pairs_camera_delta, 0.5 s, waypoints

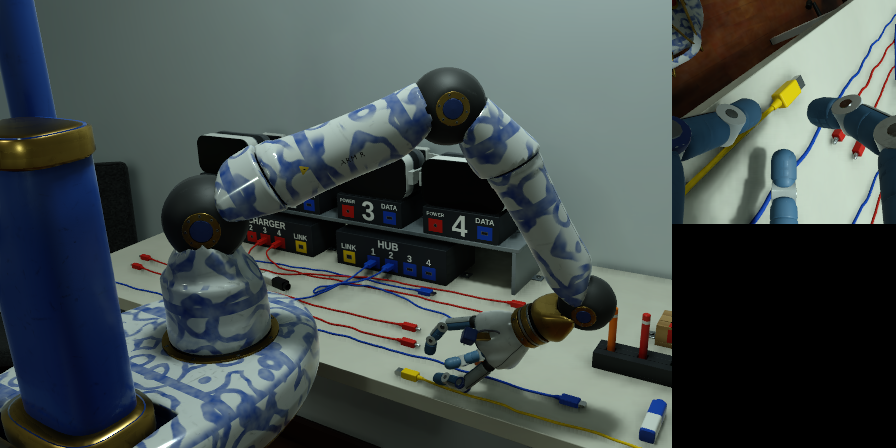R 166 215 1075, -68 44 59, 15 -70 69, 35, tips 0 -25 147, 22 13 147, -22 13 147. Base. Camera 612, -6 -94 -33

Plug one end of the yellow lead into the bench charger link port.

position x=-39 y=+7 z=+31 rotation rx=-0.4 ry=-1.3 rz=-0.6 index index_x=+0 index_y=+0 index_z=+0 middle middle_x=+0 middle_y=+0 middle_z=+0 | base forward=+0 left=+0 turn_left=+0.0
